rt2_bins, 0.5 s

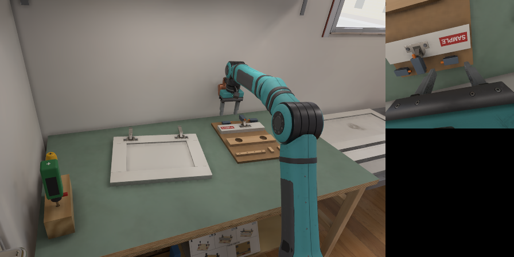R 873 -240 904, 0 0 -100, 16 99 0, 68. Base. Camera -115 524 1512, 75 -43 -50, -45 -89 8

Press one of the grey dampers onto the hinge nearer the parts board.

0 127 129 98 128 128 122 98 128 128 128
